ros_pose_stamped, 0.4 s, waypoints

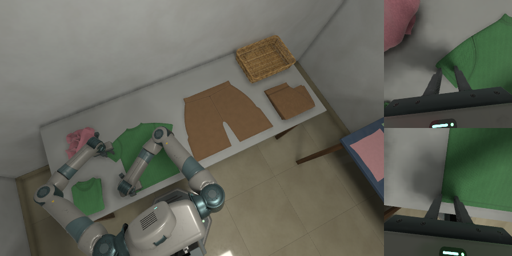R 323 138 14, 0 0 -100, 0 -100 0, 38. L 625 217 15, 0 -1 -100, 0 -100 1, 38. Base. Camera 97 -115 1519, 29 -17 -94, -43 -90 3
right_pose: {position: {x: 0.3231, y: 0.1381, z: 0.0144}, orientation: {x: 1.000, y: 0.002, z: 0.001, w: 0.000}}
right_gripper: {position: 0.0380}
left_pose: {position: {x: 0.6253, y: 0.2166, z: 0.0148}, orientation: {x: 1.000, y: -0.001, z: 0.000, w: 0.003}}
left_gripper: {position: 0.0383}
base: {forward: 0.0000, left: 0.0000, turn_left: 0.000}

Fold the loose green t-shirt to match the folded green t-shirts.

right_pose: {position: {x: 0.3231, y: 0.1357, z: 0.0115}, orientation: {x: 1.000, y: 0.002, z: -0.002, w: -0.002}}
right_gripper: {position: 0.0281}
left_pose: {position: {x: 0.6254, y: 0.2142, z: 0.0119}, orientation: {x: 1.000, y: -0.002, z: -0.001, w: 0.004}}
left_gripper: {position: 0.0283}
base: {forward: -0.0001, left: 0.0000, turn_left: 0.000}
